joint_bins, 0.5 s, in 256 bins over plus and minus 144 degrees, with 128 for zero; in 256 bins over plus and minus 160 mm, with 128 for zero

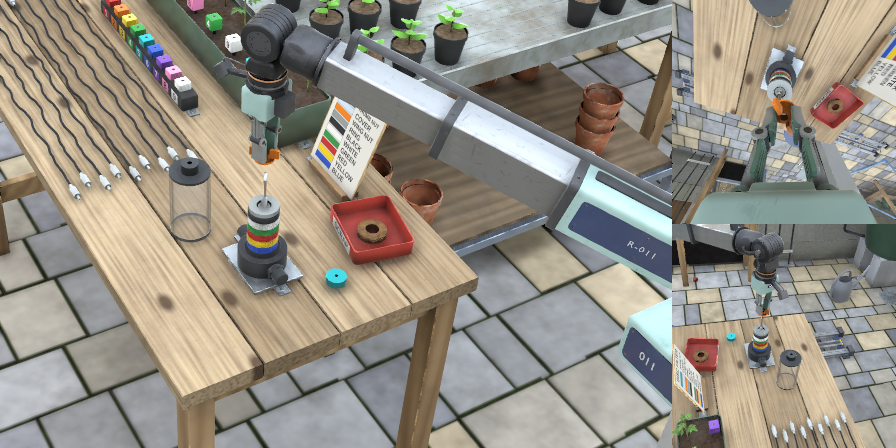R joints 55 103 184 184 0 -102 -170, 514 -661 258, 0 -1 -100, -91 -42 0, 18. Torso joints 615. Base. Camera 1253 625 1421, -43 -61 -67, -85 52 7

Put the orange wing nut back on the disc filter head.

128 127 126 126 128 129 128 0 128 128 128 128
